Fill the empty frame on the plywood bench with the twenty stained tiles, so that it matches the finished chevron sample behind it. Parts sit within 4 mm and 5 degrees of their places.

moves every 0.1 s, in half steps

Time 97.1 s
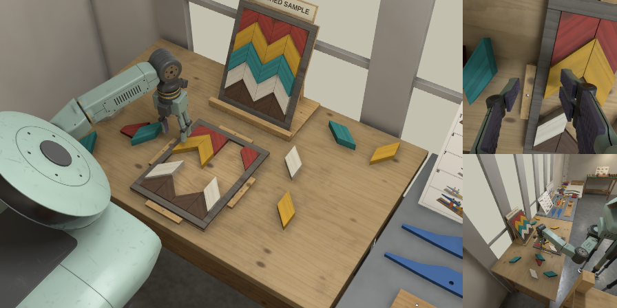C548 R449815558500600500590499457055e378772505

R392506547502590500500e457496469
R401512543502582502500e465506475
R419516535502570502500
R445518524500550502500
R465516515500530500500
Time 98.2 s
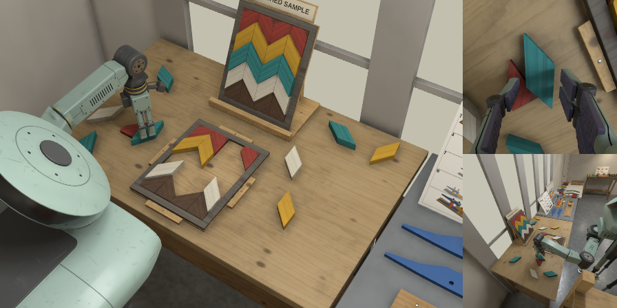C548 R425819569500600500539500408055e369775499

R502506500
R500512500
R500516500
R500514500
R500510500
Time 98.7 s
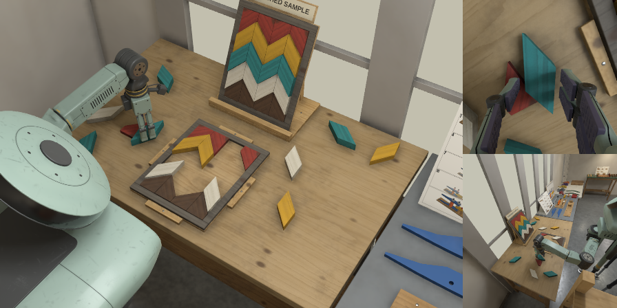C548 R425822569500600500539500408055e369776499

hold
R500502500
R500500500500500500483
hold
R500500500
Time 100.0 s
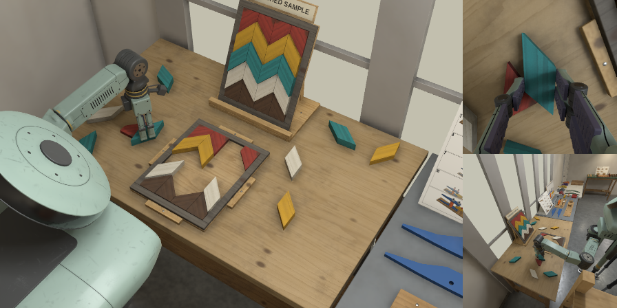C548 R425823569500600500539500408041e369777499

R502470498
R506452494
R512444488500504500500
R529456469500508500500
R548472450500512500500
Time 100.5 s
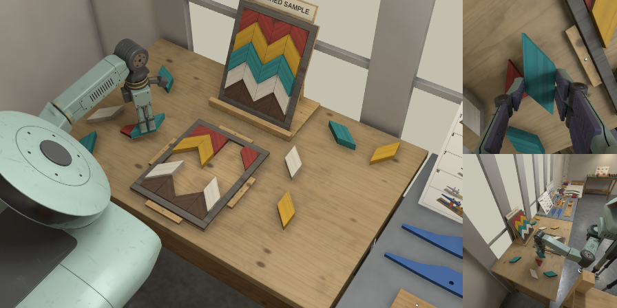C548 R426813567500600500537500407041e370771499

R568490428500518500500
R581498417498522500500
R579510417498520500500
R570516426498518500500
R548518450498512498500
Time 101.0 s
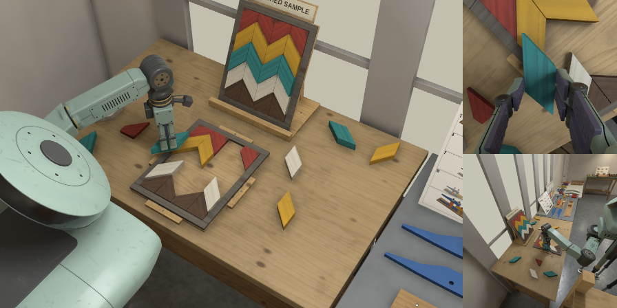C548 R446812547499600501521501402041e371770499

R531514467498508498500
R514508486
R506504496
R500502500500500500500
hold
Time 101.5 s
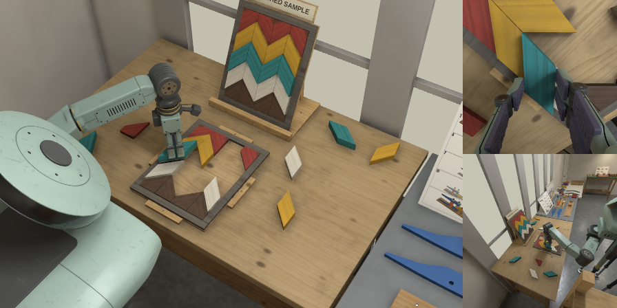C548 R450815542500600500517500402041e372771500

hold
R500502500
R500504500
R500508500
R500510500
R500512500
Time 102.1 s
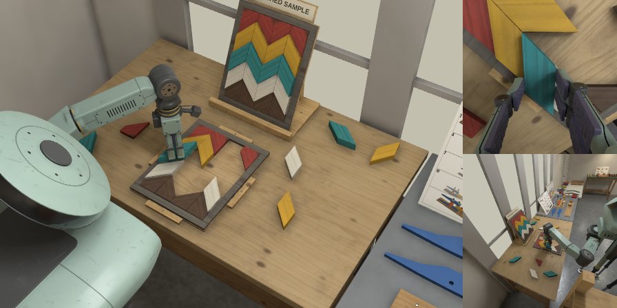C548 R450816542500600500517500402041e371771500

R500512500
R498512500
R498512500
R500512500
R502512500
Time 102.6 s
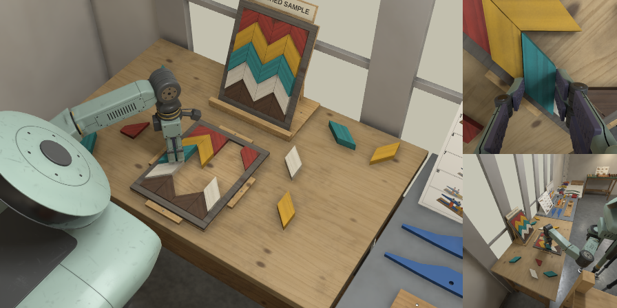C548 R450819542500600500517500402041e371773500

R500510502
R498504502
hold
R498500500
hold
hold
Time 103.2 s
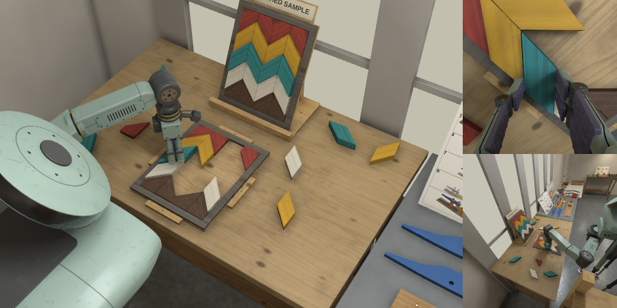C548 R449820542500600500517500401041e371774500

R500500500500500500510
R500500500500500500508
hold
hold
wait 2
R500490500
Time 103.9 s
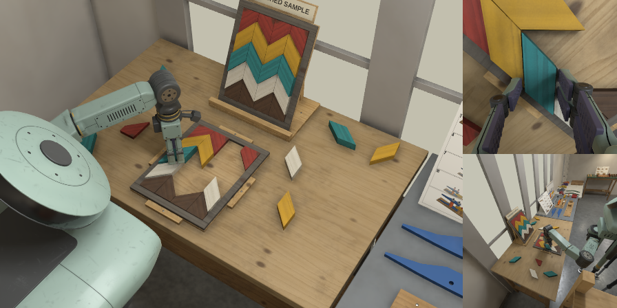C548 R449820542500600500517500401049e371774500

R498482502
R492476508500494500500
R479480515500488500519
R459488533500476500500
R438496548500464500500
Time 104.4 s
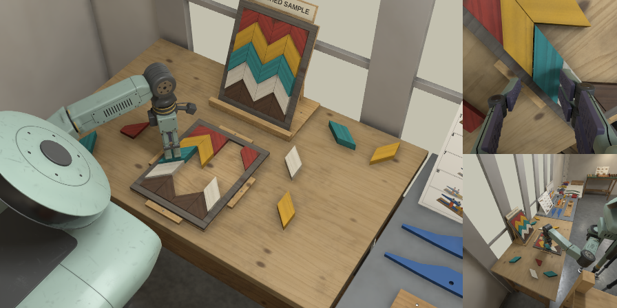C548 R445816546500600500525500403056e370771499

R420500565500452500500
R414500571500448500500
R408502575500444502500
R408506575502444502500
R418514567502450502500
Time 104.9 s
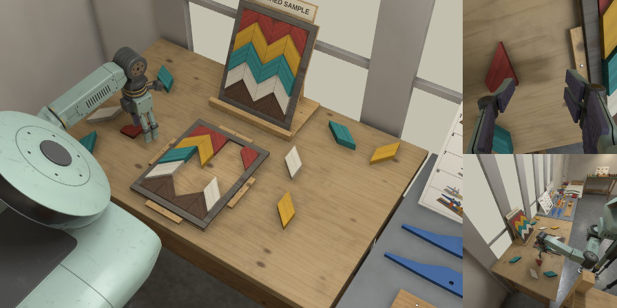C548 R423816564500600499566499425068e366771496

R430520556502458500500
R453522540502470500500
R471520525502482502500
R490512510
hold
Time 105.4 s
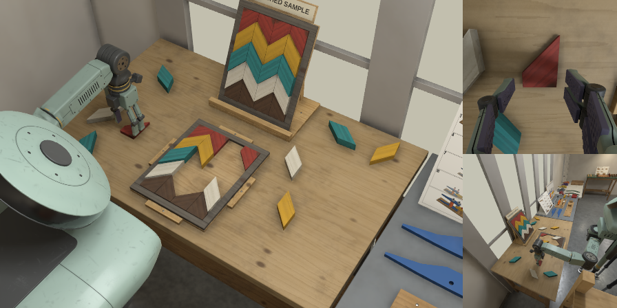C548 R412821573500600500582500443068e366773496

R500502500500500500500
hold
hold
R502508500
R502516500
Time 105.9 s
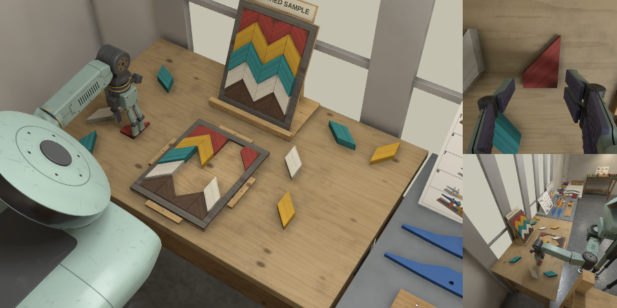C548 R412821573500600500582500443068e366773496

R500524500
R498522500
R498514500
R500508500
hold
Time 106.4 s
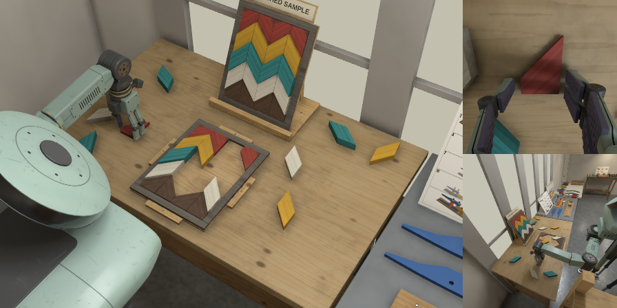C548 R412826573500600500582500443068e366775496

hold
R500500500500500500482
hold
hold
hold
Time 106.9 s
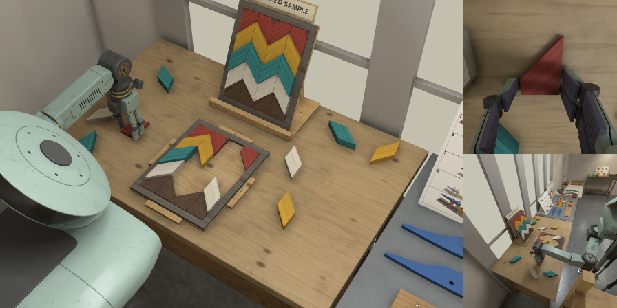C548 R412826573500600500582500443057e366776496

hold
hold
hold
R500500500500500500495
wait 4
R504486498500504500500
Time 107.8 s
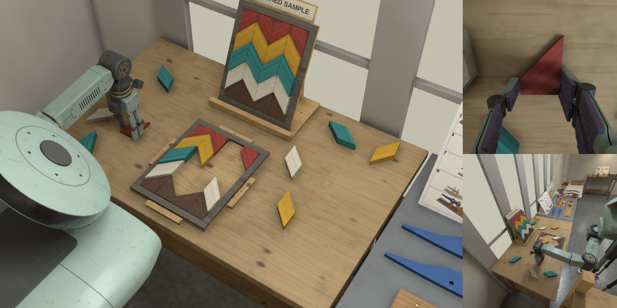C548 R412826573500600500582500443054e366776496

R510468496500512500500
R528448493500530500500
R546438489500550500500
R567448484500572500500
R579464481500590500500
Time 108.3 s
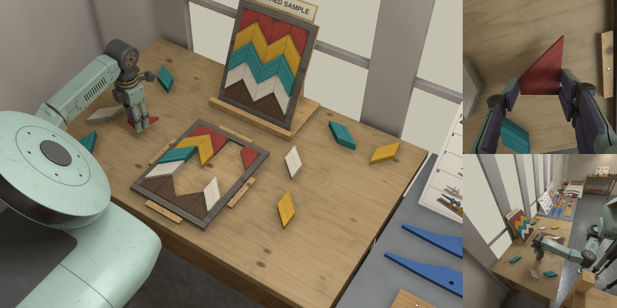C548 R421814571500600500558500419054e370770498

R589482477500600500500
R589492477500602500500e533498525
R591500477500602500500e537490523
R591500479498602500500e541492525
R591500477498604500500
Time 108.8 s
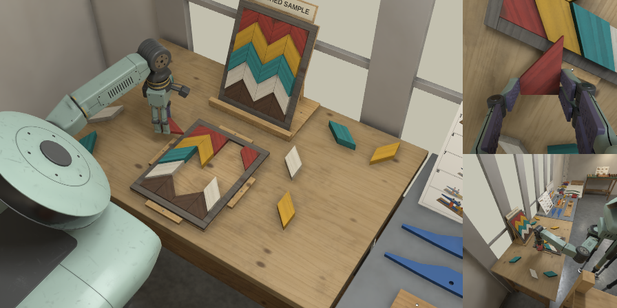C548 R444812565499600500471500404054e379769505

R589500477500602498500
R591502477500604498500
R591500477500602500500
R593500477500604500500e557484522
R591500477500602500500e559484520
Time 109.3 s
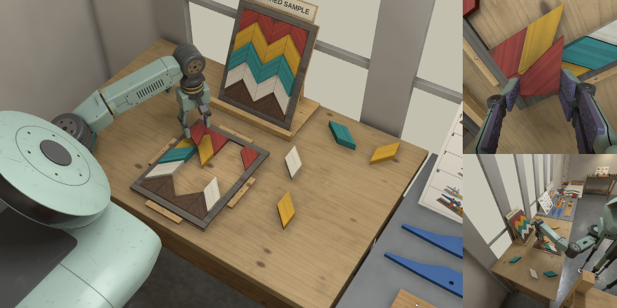C548 R467812559499600500406500465054e392770512

R589502477500600498500e559498522
R587508479500600498500
R579516481500592500500
R569522482500578500500
R544524489500550498500
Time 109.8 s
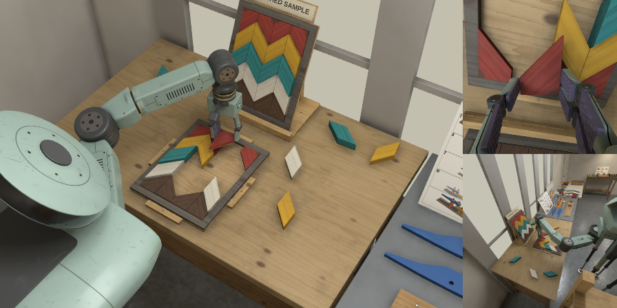C548 R488815553499600500411500546054e408772518

R526522495500530498500
R510512496
hold
R500500500502500500500
hold
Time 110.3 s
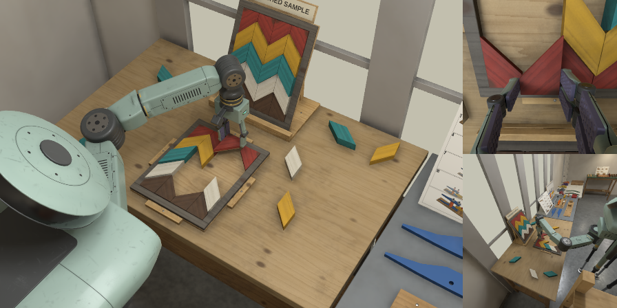C548 R492818552500600500418500557054e410774518

hold
hold
R500502500
R500504502
R500508502
R500510502
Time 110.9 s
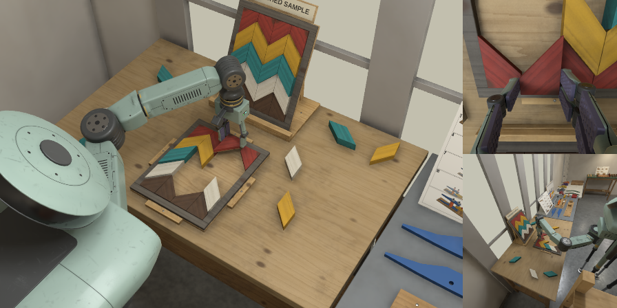C548 R492819553500600501418500557054e410774518

R500512500
R500512500
R500512498
R500512498
R500510500
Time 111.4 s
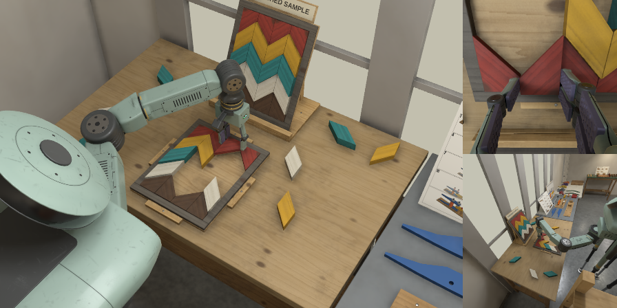C548 R492822553500600501418500557054e409776519

R502506502
R504502502
hold
hold
R502500500500500500510
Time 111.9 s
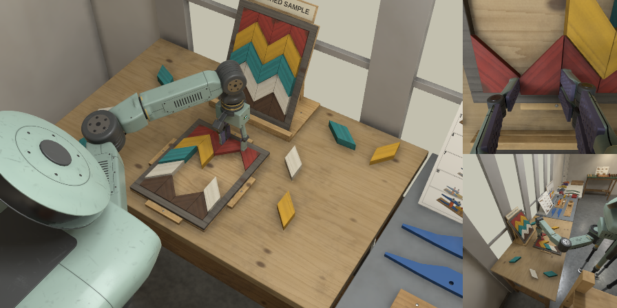C548 R492823553500600500418500557054e410776519

R502500500500500500508
hold
hold
hold
hold
R504488498500498500494
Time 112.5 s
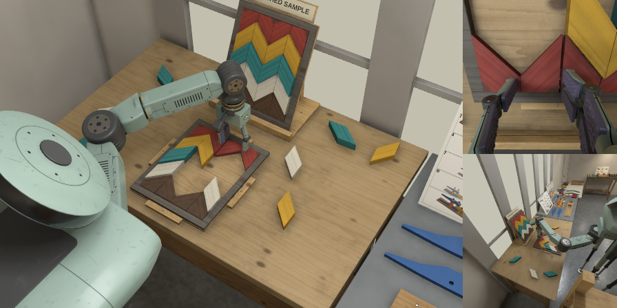C548 R492823553500600500418500557062e410776519

R512476494500492500500
R535466483500482500500
R559466474500470500500
R583478463500456500500
R602490455500444500500
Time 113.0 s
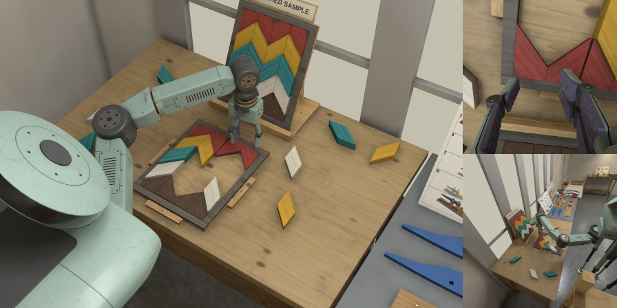C548 R501816549500600500410500543056e420771519

R612502452500440500500
R612506452500440500500
R604514453500444498500
R583520461500452498500
R559522474500466498500
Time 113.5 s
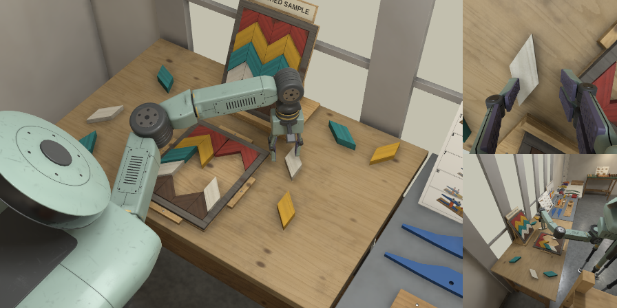C548 R528817537500600500400500493056e443770517

R535520485500480498500
R514512494
hold
hold
R500500500
R500502500
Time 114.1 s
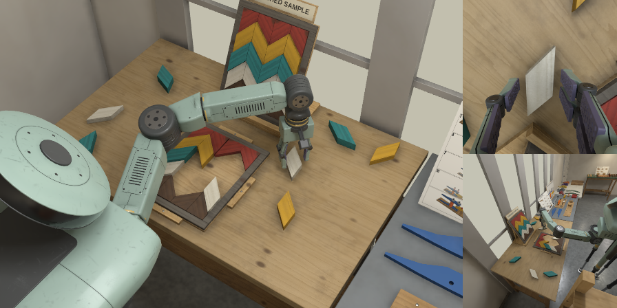C548 R535821534500600500402500481056e447771517

R500508500
R500512500
R500516500
R500516500
R500512500
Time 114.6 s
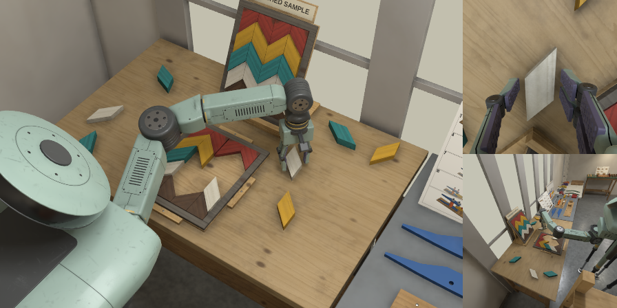C548 R535824534500600500402500481056e446773517

R500506500
hold
R500500500500500500482
hold
hold
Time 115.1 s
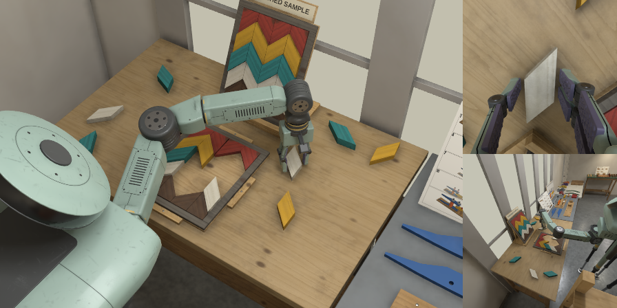C548 R535825534500600500402500481049e446773517

hold
hold
hold
R500500500500500500495
hold
hold
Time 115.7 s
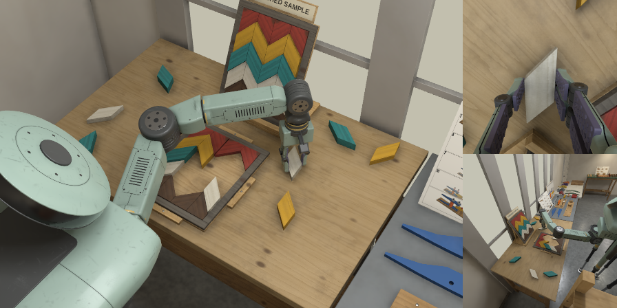C548 R535825534500600500402500481041e446773517

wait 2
R494486500
R484470497
R458448493
R430440488
R399444483
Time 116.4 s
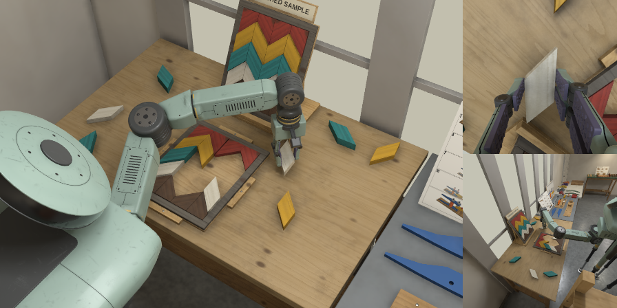C548 R527816532501600500402501481041e438768518

R377462480
R363482478498502502500
R357494475
R357500475
R359500475
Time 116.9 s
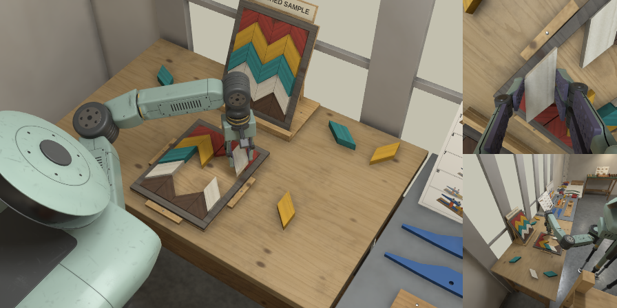C548 R496810527501600501402501482041e404766515

R361502475
R361506475498502502500
R377512478
R397516481e408492433
R426516488e436482444
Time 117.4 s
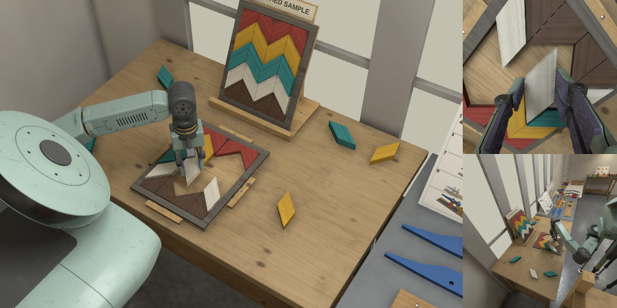C548 R460813521501600500402501483041e374769501

R456514493e463492467
R482510497
hold
hold
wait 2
R500502500
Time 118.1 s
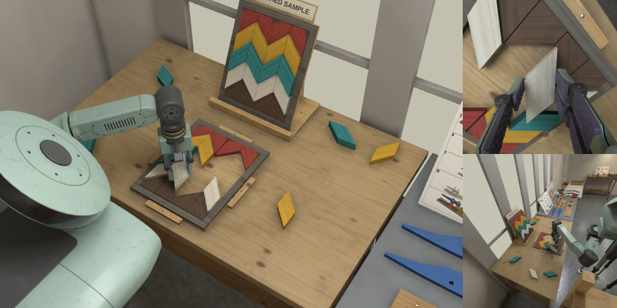C548 R455814520500600500402500483041e369768496

R500506500
R500510500
R500510500
R500510500
R500512500
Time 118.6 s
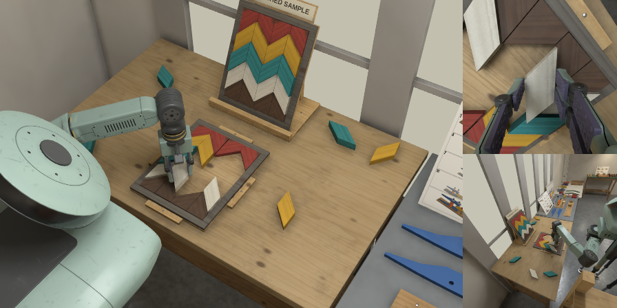C548 R455817520500600500402500483041e368769497

R500512500
R498512500
R498512500
R500512500
R502512500
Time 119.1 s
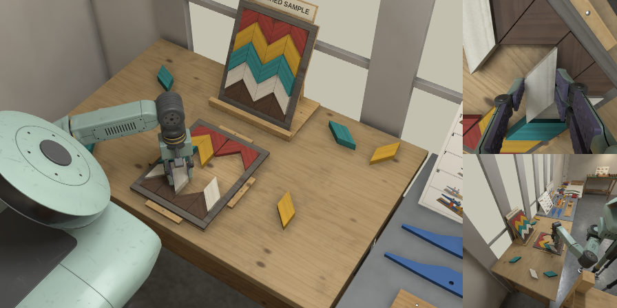C548 R454820520500600500402500482041e368771497

R502512500
R500512500
R498508500
R496504502
R496500502
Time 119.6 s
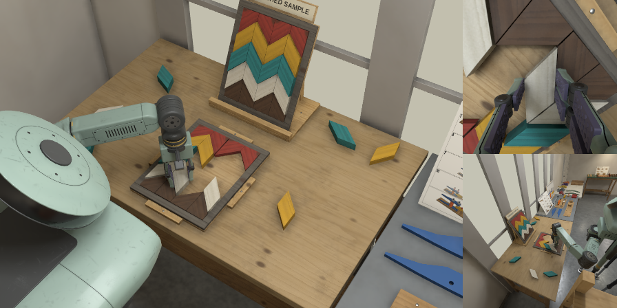C548 R454822520500600500402500483041e367772497

hold
hold
R500500500500500500510
R500500500500500500508
hold
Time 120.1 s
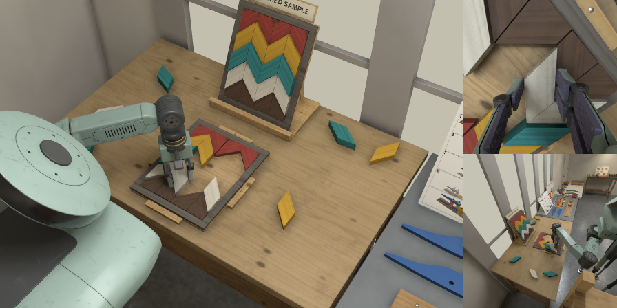C548 R454822520500600500402500483047e367772497

hold
hold
hold
R500488500
R496474502
R488462512500492500500
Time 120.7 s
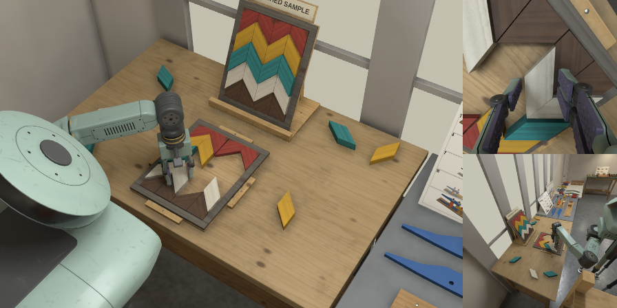C548 R453819521500600500402500482049e367771496

R475460527500482500506
R456474549500468500500
R438488570500456502500
R421498585500446502500
R413500595500440500500
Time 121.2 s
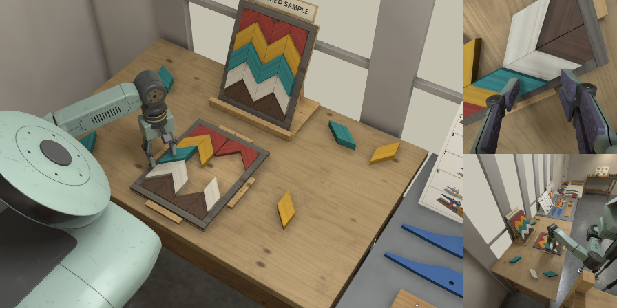C548 R439814537500600499414500449055e363768492

R409500599502438500500
R409502599502438500500
R411500597502438502500
R409500601502436502500
R411500599502438502500
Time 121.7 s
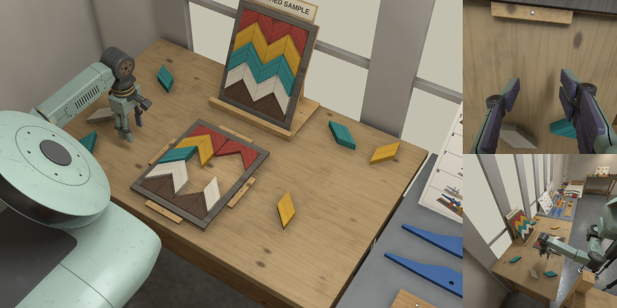C548 R416814562500600499455499411055e362768491

R411502597502438500500
R411504597502438500500
R413510597502438502500
R421520589502444502500
R436526574502454502500
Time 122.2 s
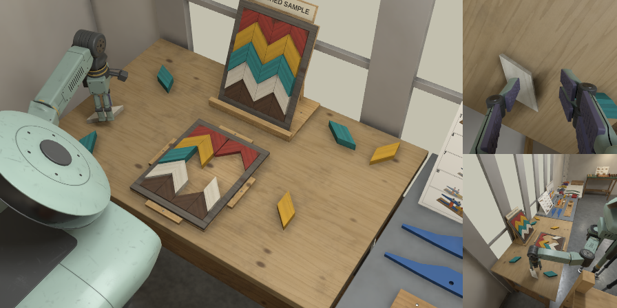C548 R394817586501600499506499400055e371770499

R454528553502468502500
R475524531504482502500
R490514514504492502500
hold
hold
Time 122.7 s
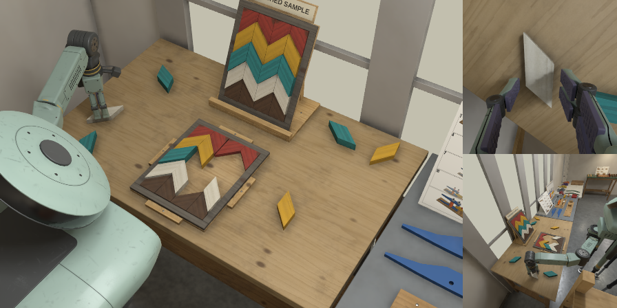C548 R389820592500600500518500402055e375773503

hold
R502508502
R502514502
R502518500
R500516500
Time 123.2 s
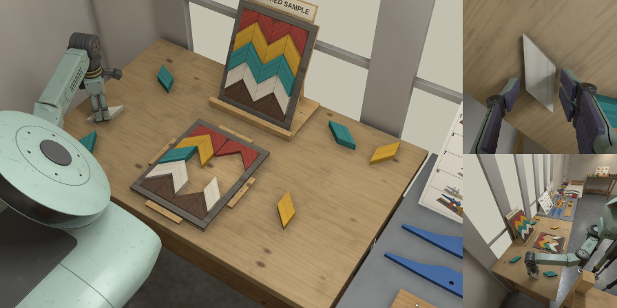C548 R389823592500600500518500402055e375774503

R500512500
R500506500
R500502500
hold
R500500500500500500483
hold
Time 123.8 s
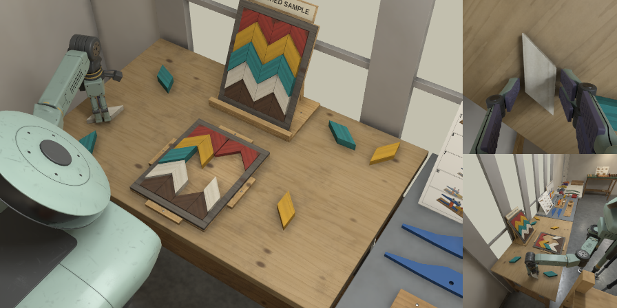C548 R389824592500600500518500402055e374775503

hold
hold
hold
R500500500500500500495
hold
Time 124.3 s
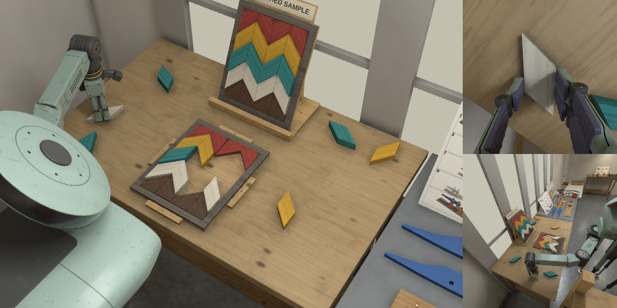C548 R389824592500600500518500402041e374775503

hold
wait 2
R504486496
R512470488
R529448469
R546440449
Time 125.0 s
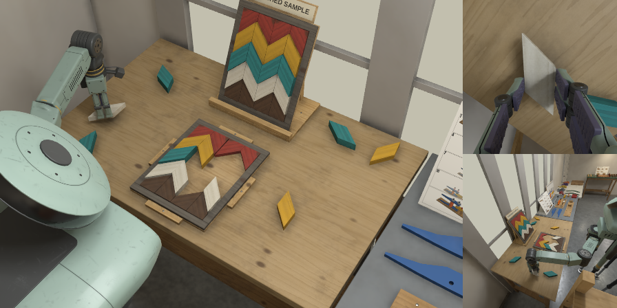C548 R393817588500600501518501402041e373772501

R568444428
R585462413
R595482403
R597494401
R599498397
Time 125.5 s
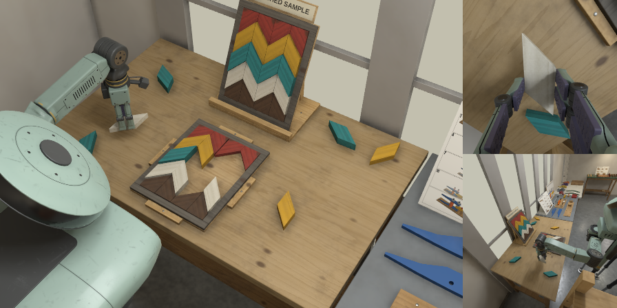C548 R415810565499600501518502402041e365764491

R597500397e493478480
R595500401e500476486
R595500403
R599500399
R599500399e515508521
